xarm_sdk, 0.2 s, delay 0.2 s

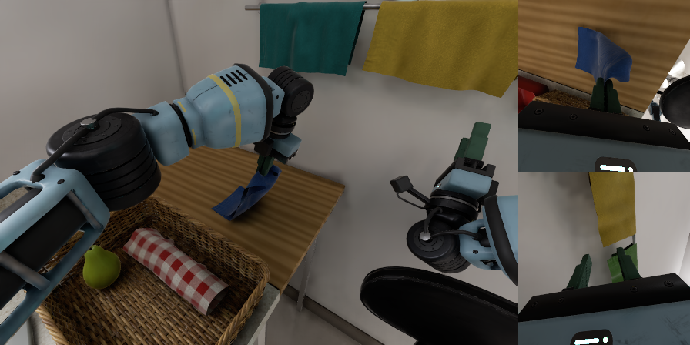R 604 -301 1205, 72 -33 62, -56 26 79, 45. L 635 86 1070, 13 24 -96, -42 -86 -28, 3. Base. Head 10 35. Camera 169 15 1391, 81 14 -57, 17 -99 0
right.set_servo_cartesian([604.0, -301.0, 1205.4, 52.0, 0.3, 65.3])
right.set_gripper_position(345)
left.set_servo_cartesian([634.8, 86.3, 1069.7, -164.0, -0.3, -26.3])
left.set_gripper_position(21)
base.move(0.0, 0.0, 0.0)
head.move(9.9, 35.0)

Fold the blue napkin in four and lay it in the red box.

right.set_servo_cartesian([604.0, -300.7, 1205.2, 52.0, 0.3, 65.3])
left.set_servo_cartesian([634.0, 120.2, 1133.3, -159.0, -0.3, -25.4])
left.set_gripper_position(0)
head.move(9.8, 34.8)
